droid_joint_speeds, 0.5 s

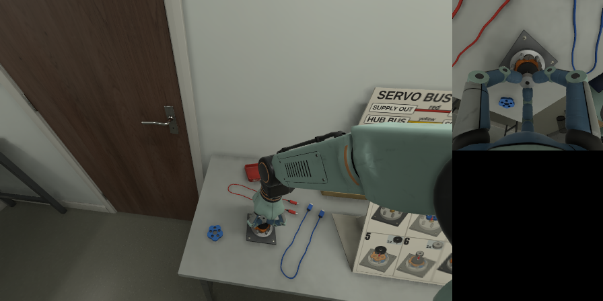R joints -20 10 119 -6 41 -165, 360 135 64, 0 0 -100, -99 -16 0, 20, tips 0 -18 132, 16 8 131, -15 9 132. Torso joints 188. Base. Camera 61 221 625, 74 10 -66, 13 -99 0

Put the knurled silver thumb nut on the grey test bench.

[-0.16, 0.14, -0.28, -0.03, 0.16, 0.20, 0.97, 0.000, 0.000, 0.000, 0.000, 0.000, 0.000, 0.000, 0.000, 0.000, 0.000, 0.000, 0.000, 0.000]
